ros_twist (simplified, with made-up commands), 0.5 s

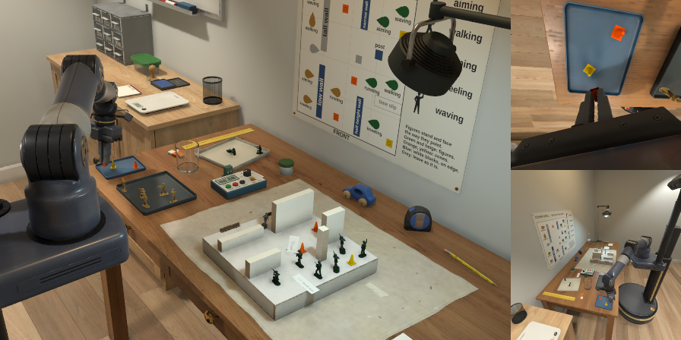R 372 554 48, -14 -6 -99, 35 -94 1, 9. Base. Camera -243 -1059 861, 54 71 -45, 80 -60 2

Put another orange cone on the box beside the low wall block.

twist: {linear: {x: 0.001, y: 0.002, z: 0.085}, angular: {x: 0.00, y: 0.00, z: 0.00}}
gripper: {position: 0.007}
cmd_vel: {linear: {x: 0.000, y: 0.000}, angular: {z: 0.000}}
